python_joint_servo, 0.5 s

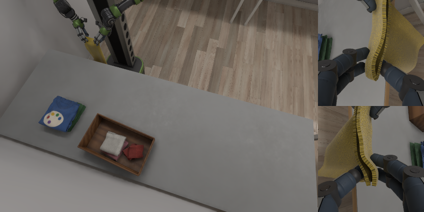R joints -50 -46 121 18 -57 21, 211 -45 931, 60 53 -60, 71 0 70, 1, tips 0 -9 147, 12 7 147, -12 10 148. L joints -45 -47 121 20 -59 15, 213 51 931, 59 -53 -61, -71 0 -70, 2, tips 0 8 147, 12 -10 148, -12 -12 148. Torso joints 788. Base. Camera 887 732 1835, -33 -9 -94, -28 96 1
right.servo_j([-0.874, -0.806, 2.108, 0.318, -0.995, 0.364])
right.gripper.move(0.001)
right.move_thumb(0.000, -0.009, 0.147)
right.move_index(0.012, 0.007, 0.147)
right.move_middle(-0.012, 0.010, 0.148)
left.servo_j([-0.789, -0.815, 2.112, 0.345, -1.022, 0.270])
left.gripper.move(0.002)
left.move_thumb(0.000, 0.008, 0.147)
left.move_index(0.012, -0.010, 0.148)
left.move_middle(-0.012, -0.012, 0.148)
torso.move(0.788)
base.move(0.000, 0.000, 0.000)

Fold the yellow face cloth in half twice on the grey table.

right.servo_j([-0.866, -0.801, 2.106, 0.322, -1.009, 0.359])
right.gripper.move(0.000)
right.move_thumb(0.000, 0.006, 0.140)
right.move_index(0.012, -0.004, 0.143)
right.move_middle(-0.012, -0.003, 0.143)
left.servo_j([-0.789, -0.812, 2.109, 0.347, -1.026, 0.270])
left.gripper.move(0.000)
left.move_thumb(0.000, -0.007, 0.140)
left.move_index(0.012, 0.002, 0.143)
left.move_middle(-0.012, -0.001, 0.143)
